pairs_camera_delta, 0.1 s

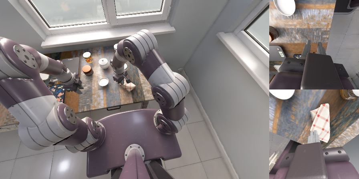R -96 -53 763, 1 43 90, 60 -72 34, 1. L -359 5 659, 0 45 89, 0 89 -45, 26. Base. Camera 1504, 0 -45 -89

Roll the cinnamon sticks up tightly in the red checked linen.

R: position x=-26 y=+41 z=+5 rotation rx=-0.4 ry=-0.3 rz=+0.1 grip=-1 | L: position x=+0 y=+0 z=+0 | base forward=+0 left=+0 turn_left=+0.0
